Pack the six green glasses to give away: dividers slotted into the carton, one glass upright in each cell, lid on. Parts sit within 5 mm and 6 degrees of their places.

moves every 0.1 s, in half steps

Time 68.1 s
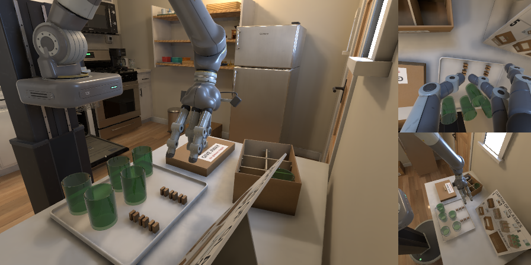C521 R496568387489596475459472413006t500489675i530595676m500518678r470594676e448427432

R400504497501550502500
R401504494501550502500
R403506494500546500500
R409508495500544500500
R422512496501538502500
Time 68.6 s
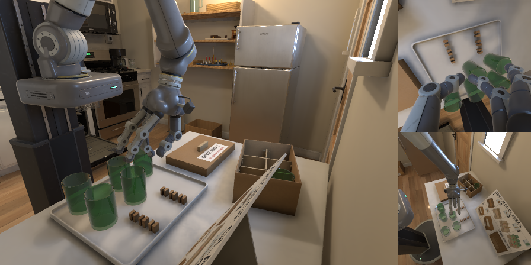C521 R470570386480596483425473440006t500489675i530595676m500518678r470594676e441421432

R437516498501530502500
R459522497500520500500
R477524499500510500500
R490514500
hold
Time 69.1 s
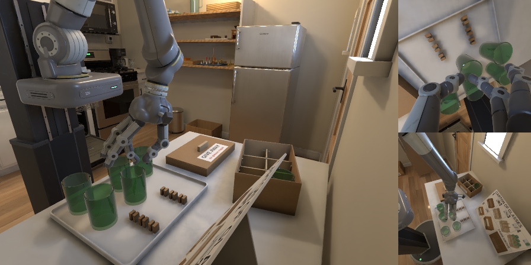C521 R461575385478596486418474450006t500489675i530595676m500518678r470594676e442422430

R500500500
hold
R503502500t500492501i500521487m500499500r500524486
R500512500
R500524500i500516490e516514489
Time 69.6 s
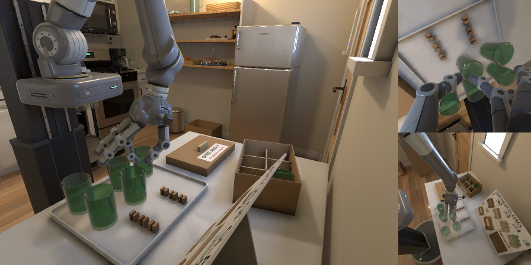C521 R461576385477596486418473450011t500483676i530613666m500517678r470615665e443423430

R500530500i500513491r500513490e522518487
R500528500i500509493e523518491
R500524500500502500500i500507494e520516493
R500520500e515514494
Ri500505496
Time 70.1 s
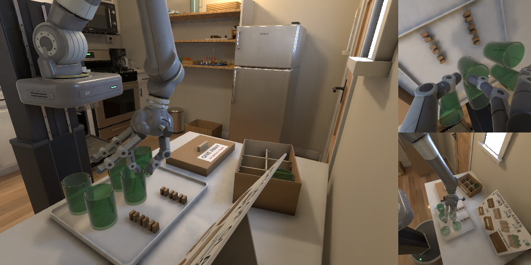C521 R461583385477596486417473451013t500481676i530621660m500517678r470625657e449428427

R500502500
Ri500503497
hold
Rt500504500m500496500
Rt500505500
Rt500505500m500495500
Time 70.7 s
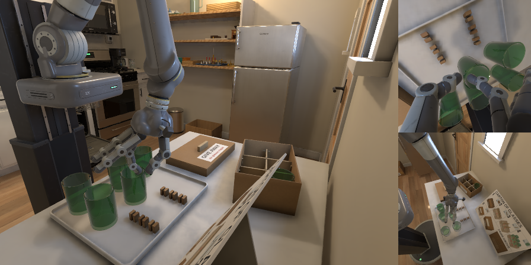C521 R461583385477596486417473450008t500483676i530625657m500515678r470625657e449428427

Rt500505500m500495500
Rt500501500m500495500
Rt500499500m500495500
Rt500504498i500499501m500495498
Rt500513494i500494505m500485492r500497503
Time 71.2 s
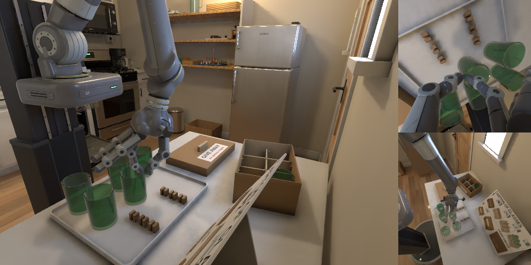C521 R461583385477596486417473450001t500485676i530625657m500509678r470625657e449428427

Rt500520491i500493506m500475486r500493506
Rt500521490i500492506m500472484r500491508
Ri500492506r500492506
Ri500492506r500492506
Ri500492505r500494505
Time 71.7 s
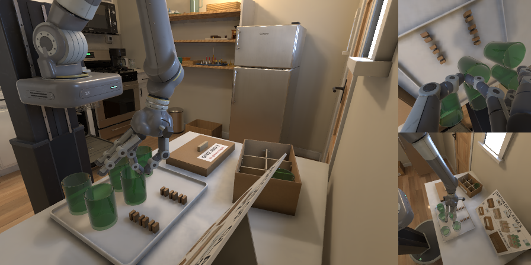C521 R461583385477596486417473450000t500488675i530613666m500508677r470611668e449428427

Ri500492505
Ri500492505r500499500
R500496500i500492505r500498501
R500482500i500492505r500495503
R500464500i500492504r500494503
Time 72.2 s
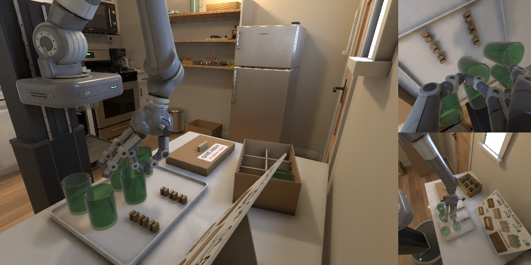C521 R462582385477596486417473450000t500488675i530601673m500508677r470606671e448427428

R500444500
R500428500r500496502
R500414500i500498501r500495502
R501408502
R513416501r500496502
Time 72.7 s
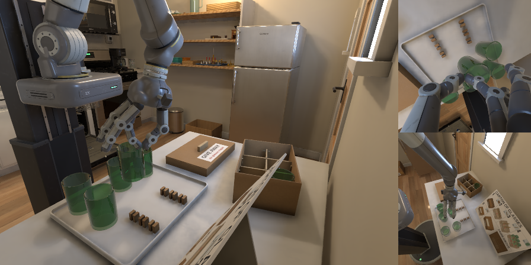C521 R462561385478597486417474450000t500488675i530595676m500508677r470598675e431415432

R533434501r500497501
R560456502500500503500
R584476505
R599494506500502503500
R608504507
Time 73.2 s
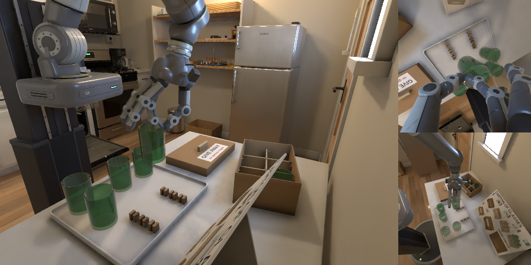C521 R483551387476596486417472451000t500488675i530595676m500508677r470594676e438419435

R609506506e568542496
R608506507500502500500e564546494
R607506506e565550496
R607506506e565554498
R607506506497502500500e564558497
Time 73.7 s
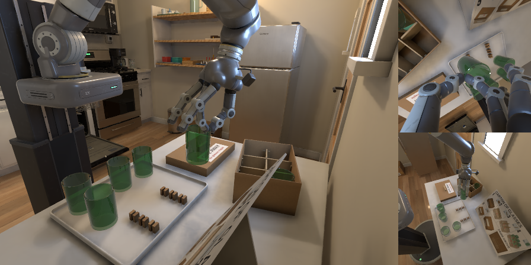C521 R510552388475596487417472452000t500488675i530595676m500508677r470595676e453431434

R607506506
R606506504
R601506505
R589504506500502500500
R574502504
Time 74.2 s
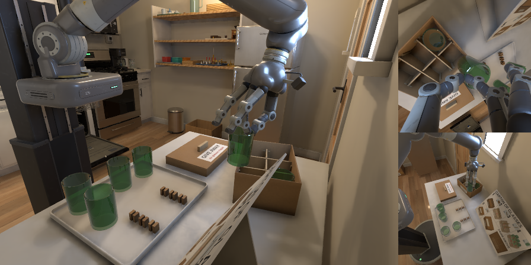C521 R538554390474595486416470454000t500488675i530595676m500508677r470595676e470451432

R556502503
R539500500
R519500499
hold
R500498500
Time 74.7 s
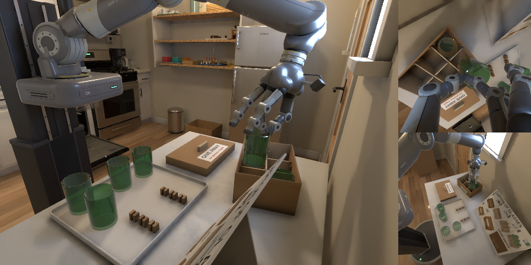C521 R547555391474596486416470454000t500488675i530595676m500508677r470595676e475461430

hold
R500500500
R500510500499508498500
R498524501499514498500
R498542501497510500500
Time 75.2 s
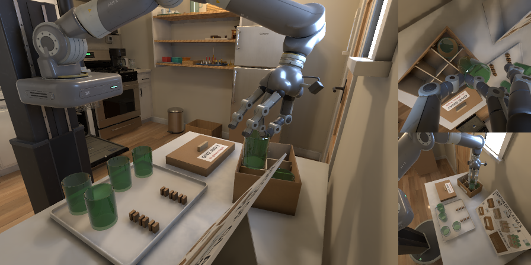C521 R547557391474596487414471459000t500488675i530595676m500508677r470595676e476462430

R500554500
R500560500500502500500
R500562500
R500562500
R500556500
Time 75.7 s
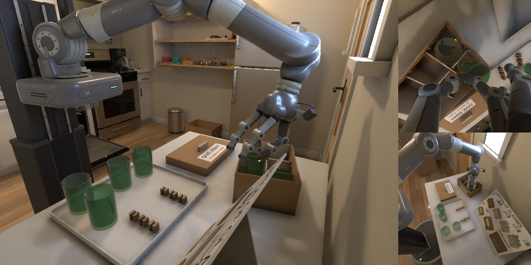C521 R547574391474596487413471461000t500488675i530595676m500508677r470595676e479470430

R500544500
R498534501
R498526501
R498520501
R500508500
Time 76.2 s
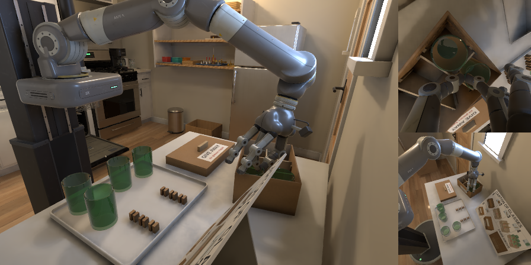C521 R547584391474596487413471461000t500488675i530595676m500508677r470595676e481475429

R500500500
R500500500
hold
Rt500501500m500497497
Rt500500499m500505499
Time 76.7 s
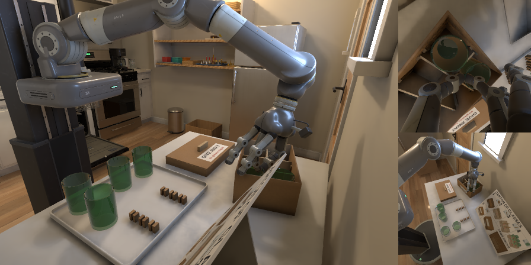C521 R547584391474596487413471461000t500488675i530595676m500509677r470595676e481475429

Rt500501500m500505499
Rm500505499
Rm500506499
Rt500499500m500505500
Rm500501501
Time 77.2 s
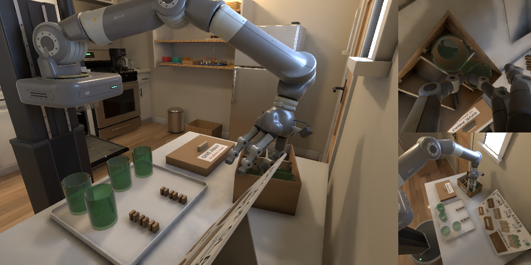C521 R547584391474596487413471461006t500489675i530595676m500518676r470595676e481476429

hold
Rm500498501
hold
Rm500499500
Rm500499500
hold
R500498500
R500482500
R499462498
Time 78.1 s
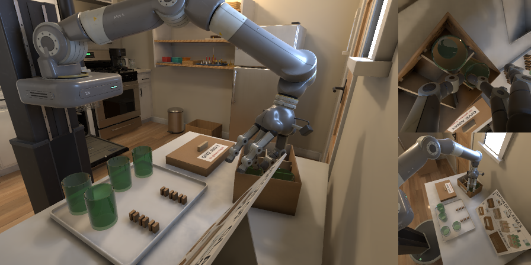C521 R547581391474596487413471461005t500488675i530595676m500516677r470595676e480475429

R496442501t500501500
R488434501m500501500
R467442501500502500500
R441456503500504500500m500502501e466420507
R417474504501506502500
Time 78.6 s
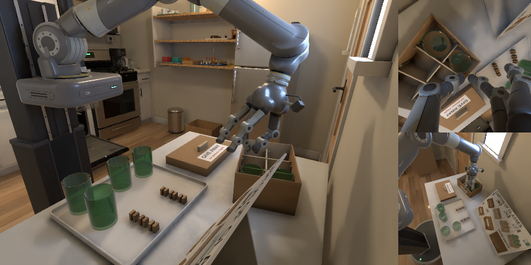C521 R535567392474596488411472463006t500489675i530595676m500518678r470595676e472454432

R403490504501506502500
R395500507500508500500
R394502509500508500500
R393502507501508502500
R394504506501508502500
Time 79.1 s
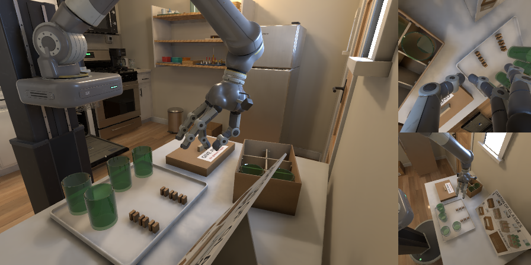C521 R508567393474596490409473469006t500489675i530595676m500518678r470595676e461438435

R395504507501506502500
R394502506501506502500
R394502506501508502500
R394504506501508502500e453462496
R395504507501506502500e454464493
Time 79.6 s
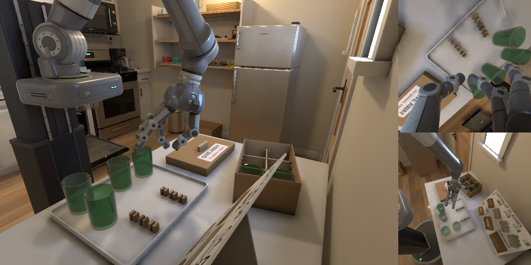C521 R479568395474596493407473475006t500489675i530595676m500518678r470595676e447425435

R394504506500506500500e455468495
R397504506500508500500e456472497
R401506506501508502500e461476496
R416510505500506503500e472484495
R430516505500504503500e487492495
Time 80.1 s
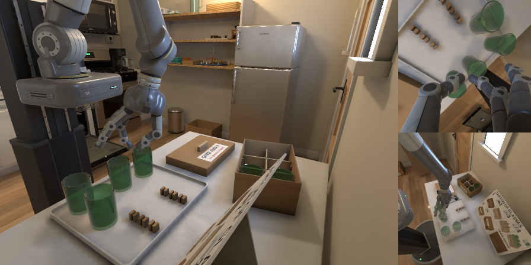C521 R452570397474596494406473480006t500489675i530595676m500518678r470595676e435418434

R453522503
R477524502500502500500
R491516501
hold
R500500500
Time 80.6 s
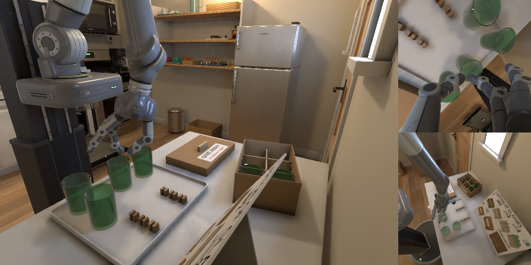C521 R447574397474596495405473482006t500489675i530595676m500518678r470595676e437419433

hold
R502502499t500491501i500521488m500499500r500524486
R500512500
R500522500t500493501i500517489r500520487
R500530500i500513490r500512490
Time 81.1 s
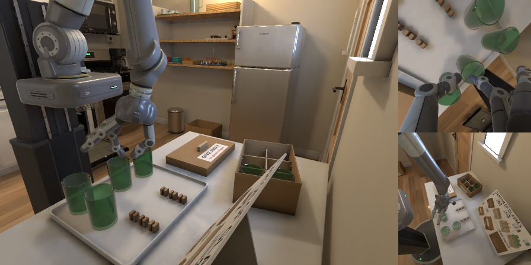C521 R447578397474596495405473481013t500481676i530615665m500518678r470618662e440420432

R500530500i500511491
R500524500r500505496
R500518500i500503497
R500510500
hold
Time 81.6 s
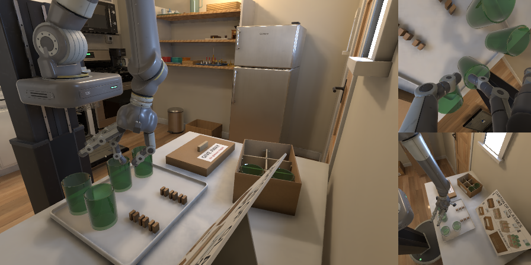C521 R447583397474596495405473481013t500481676i530625657m500517678r470625657e445424430

hold
Rt500504500m500495500
Rt500505500
Rt500505500m500494500
Rt500505500m500494500
Rt500505500m500494500
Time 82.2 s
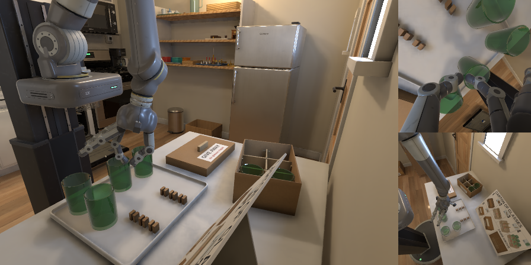C521 R447583397474596495405473481001t500486676i530625657m500511679r470625657e445424430

Rt500502499i500500501m500497498r500499501
Rt500509496i500495504m500486493r500495504
Rt500516492i500493506m500475486r500493506
Rt500519490i500490508m500471483r500493506
Ri500494505m500472484r500492506
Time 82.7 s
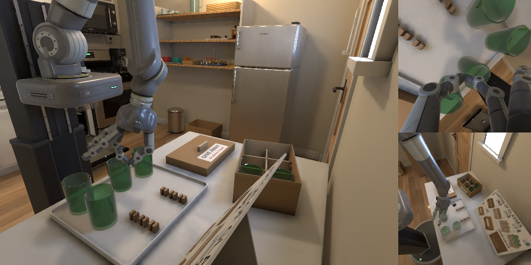C521 R447583397474596495405473481000t500488675i530613667m500508677r470618663e445424430

Rt500519491i500496503m500471484r500492506
Ri500498502r500492506
Ri500497502r500492505
R500496500r500492505
R500484500
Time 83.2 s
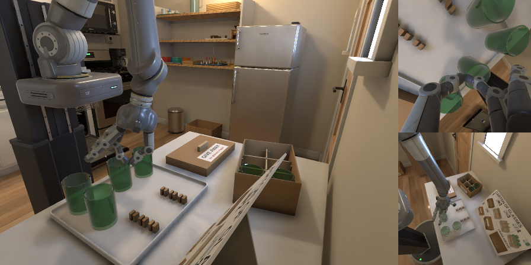C521 R447583397474596495405473481000t500489675i530607671m500509677r470605671e445424430

R500466500r500493504
R500446500
R498430501
R500416500
R503410500r500498501
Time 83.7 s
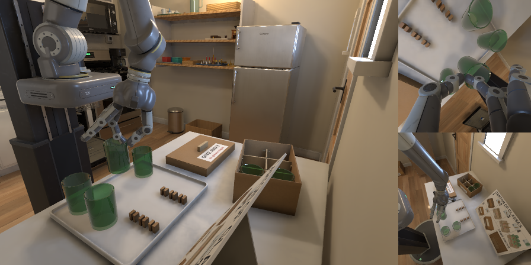C521 R448562397475597495405474481000t500489675i530606672m500509677r470599675e424412435

R511418502
R527430503500498503500
R555452505500494503500
R579472508500494503500
R596490511501492504500
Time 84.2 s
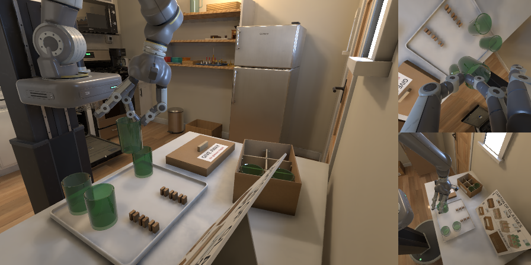C521 R461550399474596493406473478000t500489675i530606672m500509677r470598675e420411437

R604500513501492502500
R605504514500492500500
R604506513500490500500
R604506513500490500500
R605504514500492500500e560538499
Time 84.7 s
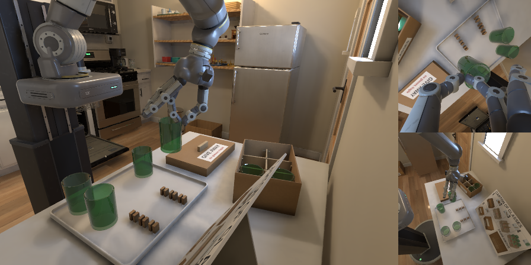C521 R491551403473596491409471470000t500489675i530606672m500509677r470598675e440420441

R605504514500492500500
R603504511499492498500
R604504513500490497500
R605504514502490499500
R603506511500492500500
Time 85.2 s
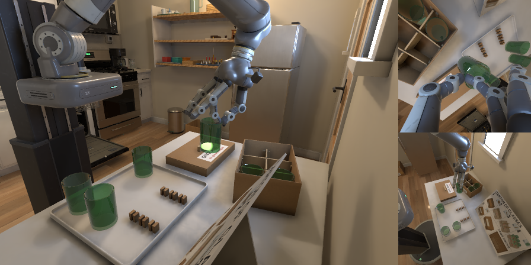C521 R520553406473596489412471462000t500489675i530606672m500509677r470598675e457434441

R603506511499492498500
R601504512499492498500
R597502513499492498500
R585504509499492498500
R571504507500494500500
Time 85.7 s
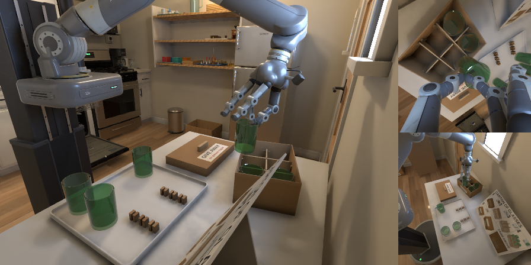C521 R548554410473595486416470456000t500489675i530606672m500509677r470598675e474458440

R554500504500496500500
R538500502500496497500
R518500502
R504498499
hold
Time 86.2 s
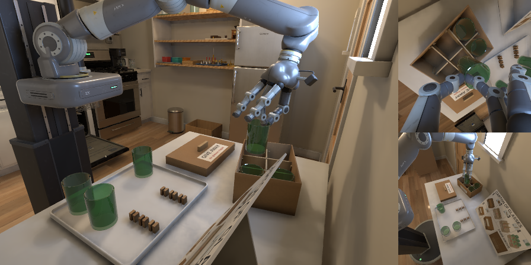C521 R553554411474596486416471454000t500489675i530606672m500509677r470598675e477464439

hold
R498514501497506500500
R498530501497510500500
R500544500
R499554498498504501500
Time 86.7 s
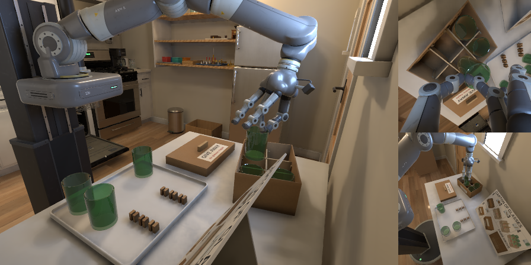C521 R553562411474596486414470459000t500489675i530606672m500509677r470598675e478466439

R499560498
R500562500
R500560500
R498556501
R500544500
